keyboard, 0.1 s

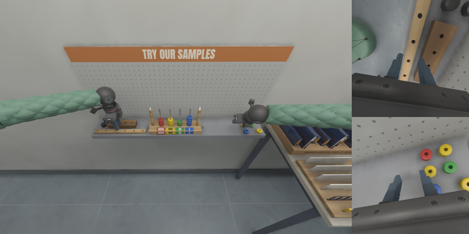R 371 614 592, 0 82 57, 100 0 1, 41. L -333 610 557, 0 100 0, 0 0 100, 34. Base. Head 0 44. Camera 671, 0 70 72, 100 0 0

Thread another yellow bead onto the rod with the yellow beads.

R> d14 f2 w3
